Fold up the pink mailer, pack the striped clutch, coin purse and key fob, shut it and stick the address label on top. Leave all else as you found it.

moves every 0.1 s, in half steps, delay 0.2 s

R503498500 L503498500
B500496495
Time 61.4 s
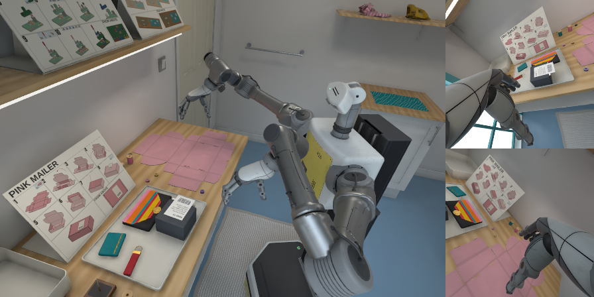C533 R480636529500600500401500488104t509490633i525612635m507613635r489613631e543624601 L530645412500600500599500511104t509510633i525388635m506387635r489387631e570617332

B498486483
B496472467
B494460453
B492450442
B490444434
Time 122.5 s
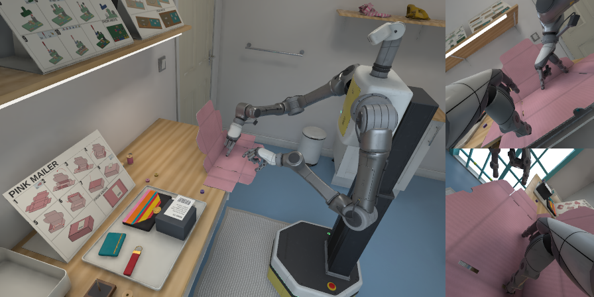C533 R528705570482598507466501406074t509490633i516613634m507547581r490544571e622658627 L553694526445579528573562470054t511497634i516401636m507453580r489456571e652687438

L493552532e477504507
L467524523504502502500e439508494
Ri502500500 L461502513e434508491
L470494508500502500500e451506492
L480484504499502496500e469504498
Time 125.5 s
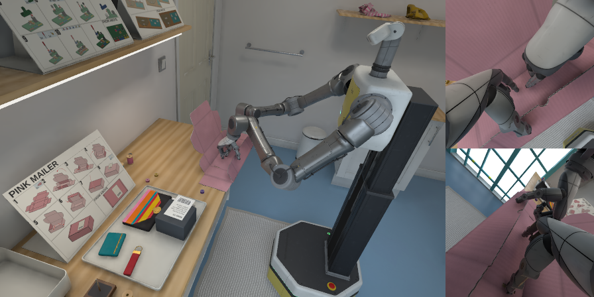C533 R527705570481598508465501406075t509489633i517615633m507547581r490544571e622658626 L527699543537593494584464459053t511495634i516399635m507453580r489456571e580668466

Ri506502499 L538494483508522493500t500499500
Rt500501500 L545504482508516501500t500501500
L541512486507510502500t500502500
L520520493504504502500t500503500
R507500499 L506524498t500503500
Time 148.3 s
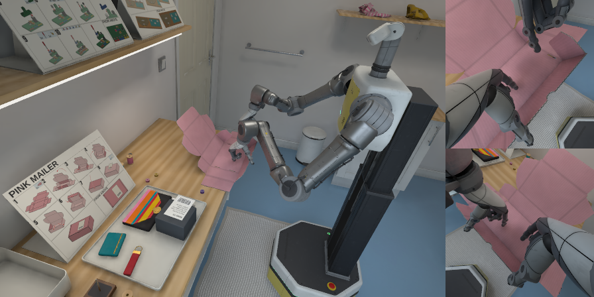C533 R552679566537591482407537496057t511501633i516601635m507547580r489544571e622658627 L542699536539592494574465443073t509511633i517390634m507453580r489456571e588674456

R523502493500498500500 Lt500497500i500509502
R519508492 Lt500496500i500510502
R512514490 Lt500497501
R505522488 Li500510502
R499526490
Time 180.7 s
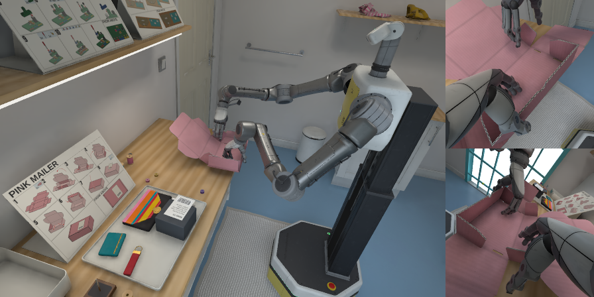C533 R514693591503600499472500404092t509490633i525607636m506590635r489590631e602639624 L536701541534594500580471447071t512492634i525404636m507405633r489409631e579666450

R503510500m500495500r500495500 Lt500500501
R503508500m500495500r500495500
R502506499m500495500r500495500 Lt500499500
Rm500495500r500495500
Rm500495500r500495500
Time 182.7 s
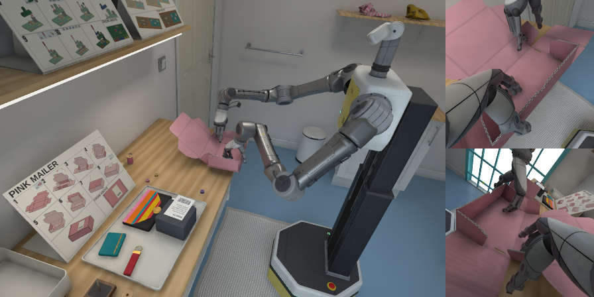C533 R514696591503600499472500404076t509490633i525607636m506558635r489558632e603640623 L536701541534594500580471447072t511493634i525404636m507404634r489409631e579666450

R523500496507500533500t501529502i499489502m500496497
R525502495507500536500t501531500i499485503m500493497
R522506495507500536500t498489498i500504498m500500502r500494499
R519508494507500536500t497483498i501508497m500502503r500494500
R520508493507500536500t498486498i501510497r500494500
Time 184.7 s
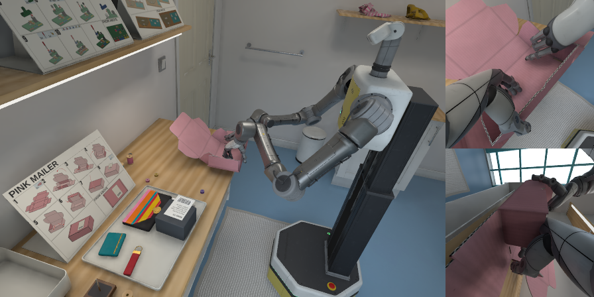C533 R524702589421559517475495403042t514525634i524612635m506555635r489556632e652672628 L536701541534594500580471447072t511493634i525404636m507404634r489409631e579666450

Rt501505500
Rt501504500
Rt501504500
Rt501504500
hold
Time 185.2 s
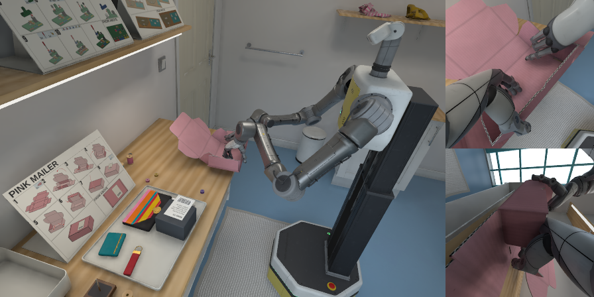C533 R524702589421560517475495403035t515532634i524612635m506555635r489556632e652672628 L536701541534594500580471447072t511493634i525404636m507404634r489409631e579666450

Rt501503500
Rt500503500
Rt500503500
Rt500503500
Rt500503500
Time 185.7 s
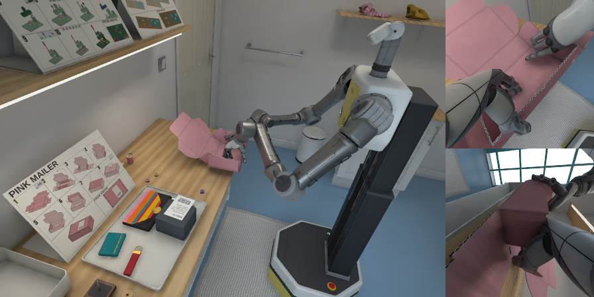C533 R524702589421560517475495403030t516537634i524612635m506555635r489556632e652672628 L536701541534594500580471447072t511493634i525404636m507404634r489409631e579666450

Rt500503500
Rt500503500
Rt500503500
Rt500503500
Rt500503500
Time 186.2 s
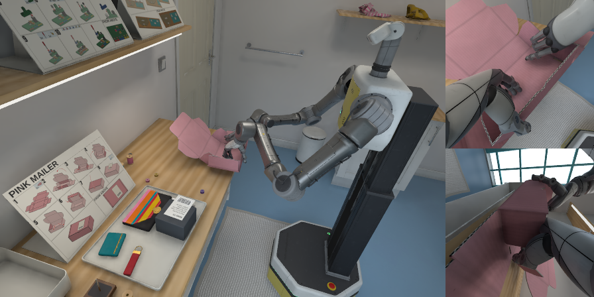C533 R524702589421560517475495403026t517542634i524612635m506555635r489556632e652672628 L536701541534594500580471447072t511493634i525404636m507404634r489409631e579666450

Rt500503500
Rt500504498i500495501m500498499r500514500
Rt501514494i500488503m500495498r500521500
Rt500501500i500497500m501500500r500497500
Ri500498499m500501500r500494500
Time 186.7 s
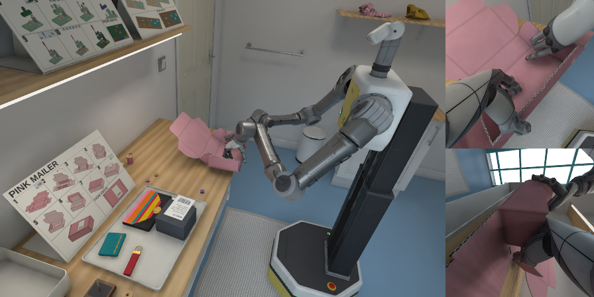C533 R524702589421560517475495403019t518546633i524608636m506555635r489563632e652672628 L536701541534594500580471447072t511493634i525404636m507404634r489409631e579666450

Rr500494499
Ri500498499r500498499
Ri500496500r500495500
Ri500495500
Ri501495500r500495500
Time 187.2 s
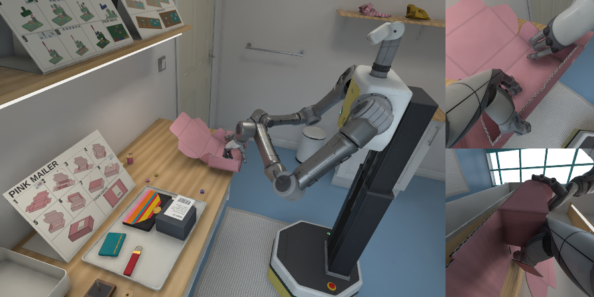C533 R524702589421559517475495403016t518547634i524603635m506555635r489561631e652672628 L536701541534594500580471447072t511493634i525404636m507404634r489409631e579666450

Ri501495500
Ri500495500
Ri500495500
Rt499497501i500495500
Ri500495500
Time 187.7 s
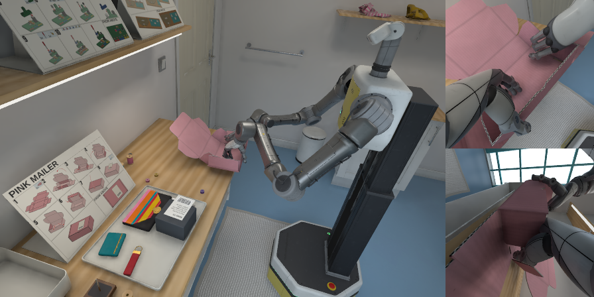C533 R524702589421560517475495403012t518547634i525594635m506555635r489555632e652672628 L536701541534594500580471447072t511493634i525404636m507404634r489409631e579666450

Ri500495500
Ri500495500
Rt500499500i500495500
Ri500495500
Ri500495500
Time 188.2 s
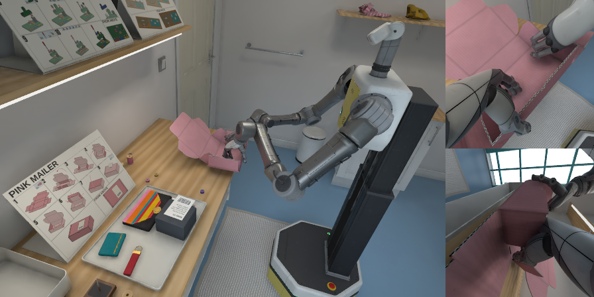C533 R524702589421560517475495403010t517544635i525586635m506555635r489555632e652672628 L536701541534594500580471447072t511493634i525404636m507404634r489409631e579666450

Ri500495500
Ri500495500
Ri500495500
Ri500495500
Ri500495500
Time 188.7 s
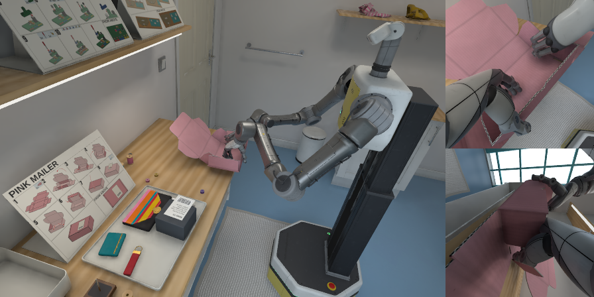C533 R524702589421560517475495403007t517544635i525578635m506555635r489555632e652672628 L536701541534594500580471447072t511493634i525404636m507404634r489409631e579666450

Ri500495500
R503504497t499493500i500490500m500509500r500507499
R504500499t498489500i500495500m500511500r500514501
R506496498t498487500i500501500m500512500r500511500
R506494498t498488500i500508500m500513501r500510500
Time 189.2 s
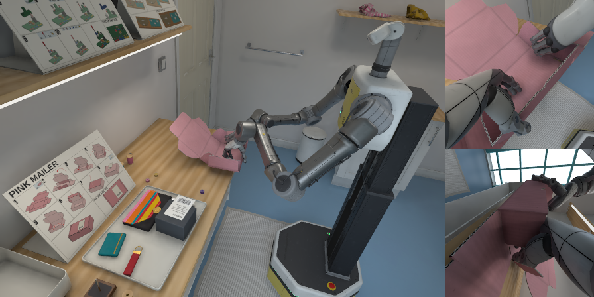C533 R525702589421560517475495403007t517540635i525568636m506560635r489559631e652672628 L536701541534594500580471447072t511493634i525404636m507405634r489409631e579666450

R504492499499498498500t499491499i500509500m500511500r500509499
R500490503499492493500r500509500
R494488505497488484500
R488488508493488474500t500499500
R487488509491488468500
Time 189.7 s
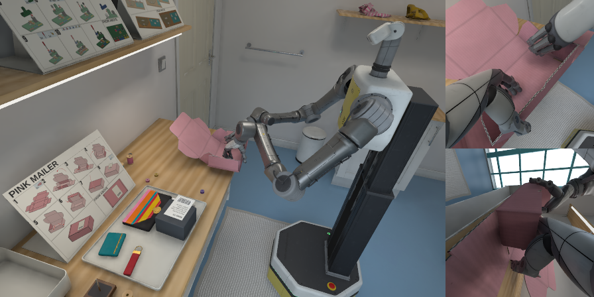C533 R525700589423562514479495402035t514526634i525577635m506576635r489576631e652670631 L536701541534594500580471447072t511493634i525404636m507404634r489409631e579666450

R484488509490488467500
R482488510490490467500
R482490507490490467500
R482488507488492465500
R482488507488492465500
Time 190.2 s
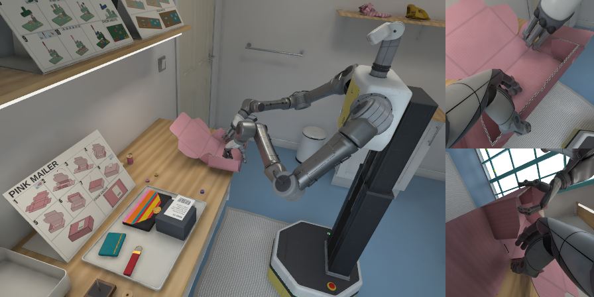C533 R522698591443582501487492401036t514525634i525577635m506577635r489577631e636654641 L536701541534594500580471447072t511493634i525404636m507405634r489409631e579666450

R481490506490492467500
R481492506490496467500
R483494504490498467500
R483494504491498465500
R481494503491498465500
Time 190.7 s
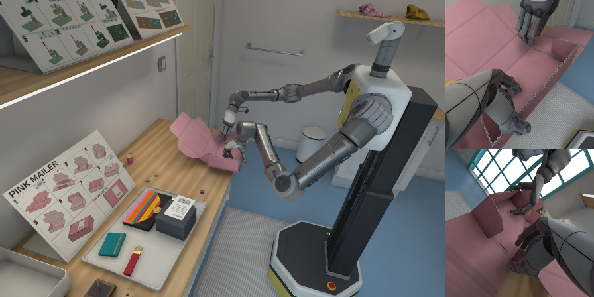C533 R518697593471595488489485402036t514525634i525577635m506577635r489577631e619643639 L536701541534594500580471447072t511493634i525404636m507405634r489409631e579666450

R481494503491498465500
R489496502492498472500
R494496500497500487500
hold
hold
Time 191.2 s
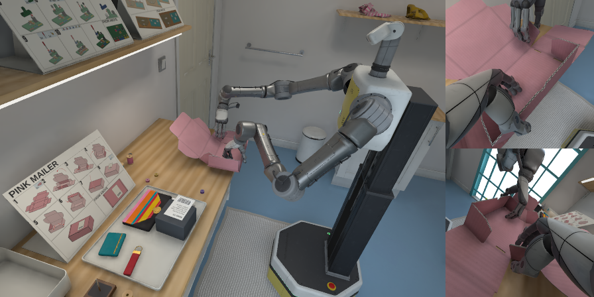C533 R514696593499598479486479403036t514525634i525577635m506577635r489577631e600634626 L536701541534594500580471447072t511493634i525404636m507405634r489409631e579666450

hold
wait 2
R503498497
R504496499
hold
hold
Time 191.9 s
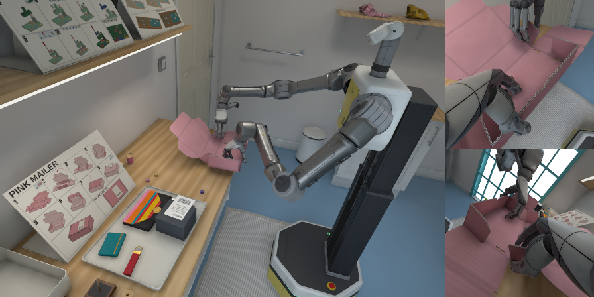C533 R514696593499598480486480403036t514525634i525577635m506577635r489577631e600633625 L536701541534594500580471447072t511493634i525404636m507405634r489409631e579666450

hold
Rt500503500i500497500m500497500r500497500
Rt501504500i500495500m500496500r500495500
Rt501504500i500495500m500496500r500495500
Rt501504500i500495500m500495500r500495500
Ri500495500m500496500r500495500
Rt500503500i500495500m500495500r500495500
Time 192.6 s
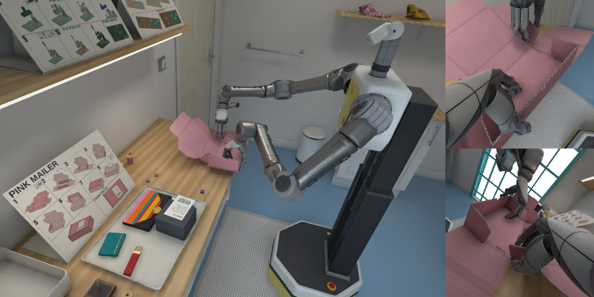C533 R514696593499598480486480403028t515528634i525573635m506573635r489572631e600633626 L536701541534594500580471447072t511493634i525404636m507405634r489409631e579666450

Rt500503500i500495500m500495500r500495500
Rt500503500i500494500m500495500r500495500
Rt501503500i500494500m500495500r500495500
Rt501504500i500494500m500495500r500495500
Ri500494500m500495500r500495500
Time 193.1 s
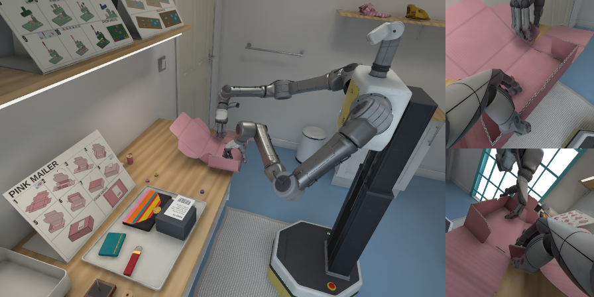C533 R514696593499598480486480403016t516533634i525565636m506565635r489565631e600633626 L536701541534594500580471447072t511493634i525404636m507405634r489409631e579666450

Rt501504500i500494499m500495500r500495500
Rt501504500m500495500r500495500
Ri500498500m500496500r500499500
Rt500504499i499498500m500500499r500498499
Rt501515495i498492497m500497498r500496498
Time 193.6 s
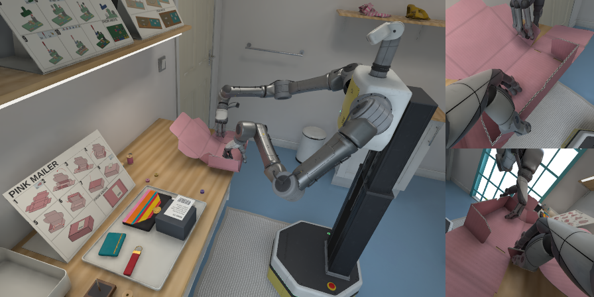C533 R514696593499598480486480403003t516538634i525555635m506558635r489558632e600633626 L536701541534594500580471447072t511493634i525404636m507405634r489409631e579666450

Rt503525489i497487493m500494496r500495498
Rt503527488i497486493m499492496r500494497
Rt503527488i496485493m499492496
Rt502526489
Rt502526489
